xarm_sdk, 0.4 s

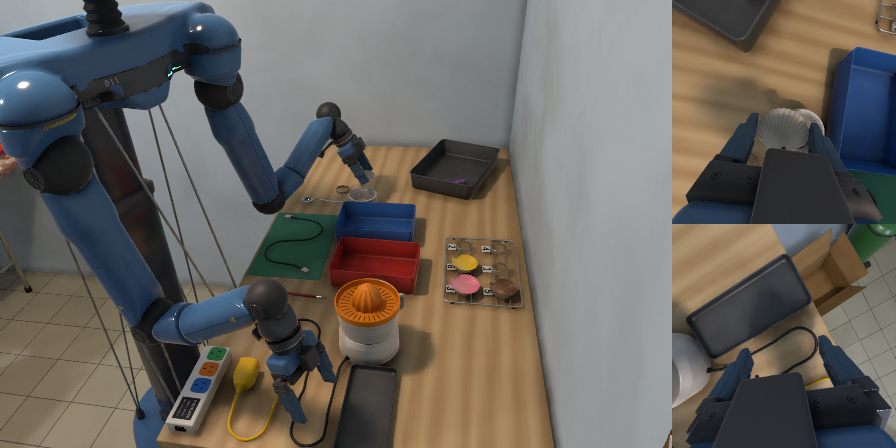R 546 -160 880, 34 0 -94, 0 -100 0, 94. L 234 627 900, 45 15 -88, 34 -94 1, 70. Base. Camera 969 -679 1700, -46 70 -55, 86 51 -7
right.set_servo_cartesian([545.9, -160.5, 880.4, 179.9, -20.0, 0.1])
right.set_gripper_position(850)
left.set_servo_cartesian([233.9, 627.4, 899.6, 179.6, -28.2, 19.8])
left.set_gripper_position(637)
base.move(0.0, 0.0, 0.0)

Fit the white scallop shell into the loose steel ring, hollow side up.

right.set_servo_cartesian([546.0, -160.4, 880.4, 179.9, -20.0, 0.0])
left.set_servo_cartesian([159.3, 654.3, 899.1, 179.8, -27.9, 19.9])
left.set_gripper_position(606)
base.move(0.1, 0.0, 0.0)
